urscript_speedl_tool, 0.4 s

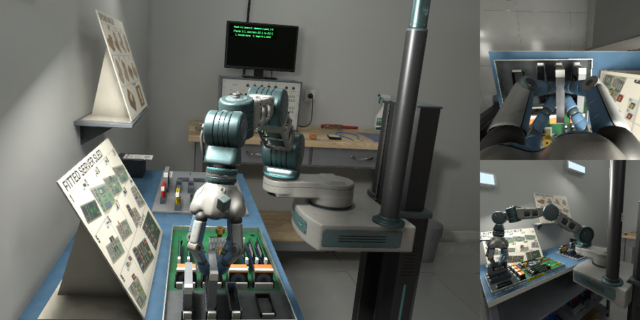R -27 385 771, -3 98 -18, -78 9 62, 19, tips 0 -19 156, 19 0 156, 0 19 155, -19 0 155. Base. Camera 486, 1 22 97, 100 -7 0

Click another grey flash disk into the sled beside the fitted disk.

speedl(in_tool([-0.003, 0.004, 0.012, 0.01, 0.02, 0.00]), a=5)
rq_move(249)
set_thumb([0.000, 0.000, 0.000])
set_index([0.000, 0.000, 0.000])
set_middle([0.000, 0.000, 0.000])
set_ring([0.000, 0.000, 0.000])
set_base([0.000, 0.000, 0.000])
